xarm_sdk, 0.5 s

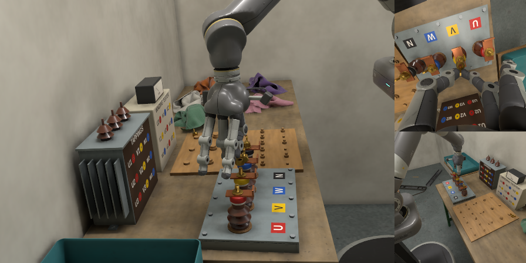R 600 367 175, 0 5 -100, 39 92 5, 0, tips 0 -12 175, 30 102 174, 0 10 178, -30 97 176. Camera 546 1253 573, 14 -93 -35, -99 -11 -10
arm.set_servo_cartesian([600.0, 367.4, 174.9, 177.2, -1.2, 157.1])
arm.set_gripper_position(0)
arm.move_thumb(0.0, -12.0, 175.3)
arm.move_index(30.3, 101.6, 174.2)
arm.move_middle(0.0, 9.7, 177.5)
arm.move_ring(-30.3, 96.7, 175.8)

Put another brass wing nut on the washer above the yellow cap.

arm.set_servo_cartesian([599.5, 367.7, 153.5, 177.2, -1.2, 157.1])
arm.move_thumb(0.0, -1.4, 170.6)
arm.move_index(30.3, 107.7, 170.0)
arm.move_middle(0.0, -7.0, 169.8)
arm.move_ring(-30.3, 96.3, 176.0)
